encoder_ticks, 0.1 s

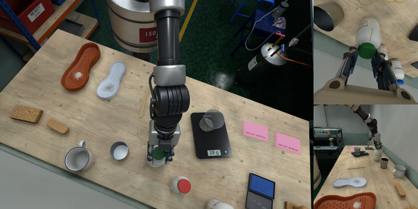R joints 17 62 62 -6 32 12, 719 -227 1072, 37 -17 -91, 41 91 -1, 43. Torso joints 245. Camera 746 -308 1650, -32 24 -92, 41 91 9
2242,2759,2750,1978,2414,2180,43,245

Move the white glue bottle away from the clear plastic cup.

2242,2766,2753,1975,2406,2185,35,245
